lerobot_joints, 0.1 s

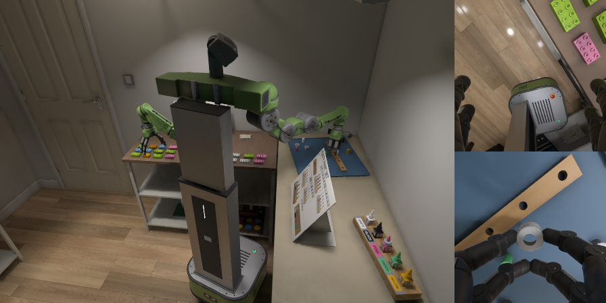R joints 25 47 26 16 145 108 -53, 624 -454 95, 0 0 -100, -99 12 0, 24, tips 18 -20 146, 18 20 146, -18 5 142, -18 -7 142. L joints 91 -37 90 63 68 -157 140, 77 543 161, 0 0 -100, 96 -30 0, 126, tips 18 74 147, 18 -74 147, -18 -74 147, -18 74 147. Torso joints 710. Base. Camera -972 -648 1061, 72 44 -54, 49 -87 -5
{"right_j1.pos": 25.2, "right_j2.pos": 47.4, "right_j3.pos": 25.8, "right_j4.pos": 16.1, "right_j5.pos": 145.2, "right_j6.pos": 108.2, "right_j7.pos": -53.0, "right_grip.pos": 19, "right_thumb_x.pos": 18.1, "right_thumb_y.pos": -19.9, "right_thumb_z.pos": 146.0, "right_index_x.pos": 18.4, "right_index_y.pos": 19.9, "right_index_z.pos": 145.9, "right_middle_x.pos": -18.4, "right_middle_y.pos": 5.3, "right_middle_z.pos": 141.5, "right_ring_x.pos": -18.4, "right_ring_y.pos": -7.0, "right_ring_z.pos": 141.7, "left_j1.pos": 90.9, "left_j2.pos": -36.7, "left_j3.pos": 90.2, "left_j4.pos": 62.8, "left_j5.pos": 68.2, "left_j6.pos": -157.1, "left_j7.pos": 140.0, "left_grip.pos": 100, "left_thumb_x.pos": 18.4, "left_thumb_y.pos": 74.0, "left_thumb_z.pos": 146.6, "left_index_x.pos": 18.4, "left_index_y.pos": -74.1, "left_index_z.pos": 146.5, "left_middle_x.pos": -18.4, "left_middle_y.pos": -74.1, "left_middle_z.pos": 146.5, "left_ring_x.pos": -18.4, "left_ring_y.pos": 74.1, "left_ring_z.pos": 146.5, "t1.pos": 709.6, "forward.pos": 0.0, "left.pos": 0.0, "turn_left.pos": 0.0}

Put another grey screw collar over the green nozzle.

{"right_j1.pos": 25.3, "right_j2.pos": 46.8, "right_j3.pos": 26.6, "right_j4.pos": 16.2, "right_j5.pos": 145.1, "right_j6.pos": 108.5, "right_j7.pos": -53.3, "right_grip.pos": 7, "right_thumb_x.pos": 18.1, "right_thumb_y.pos": -6.7, "right_thumb_z.pos": 140.9, "right_index_x.pos": 18.4, "right_index_y.pos": 0.0, "right_index_z.pos": 138.7, "right_middle_x.pos": -18.4, "right_middle_y.pos": 0.3, "right_middle_z.pos": 139.4, "right_ring_x.pos": -18.4, "right_ring_y.pos": -1.8, "right_ring_z.pos": 139.4, "left_j1.pos": 91.2, "left_j2.pos": -37.0, "left_j3.pos": 90.4, "left_j4.pos": 63.0, "left_j5.pos": 68.4, "left_j6.pos": -157.2, "left_j7.pos": 139.8, "left_grip.pos": 100, "left_thumb_x.pos": 18.4, "left_thumb_y.pos": 74.0, "left_thumb_z.pos": 146.6, "left_index_x.pos": 18.4, "left_index_y.pos": -74.1, "left_index_z.pos": 146.5, "left_middle_x.pos": -18.4, "left_middle_y.pos": -74.1, "left_middle_z.pos": 146.5, "left_ring_x.pos": -18.4, "left_ring_y.pos": 74.1, "left_ring_z.pos": 146.5, "t1.pos": 709.6, "forward.pos": -3.9, "left.pos": -2.7, "turn_left.pos": 0.0}
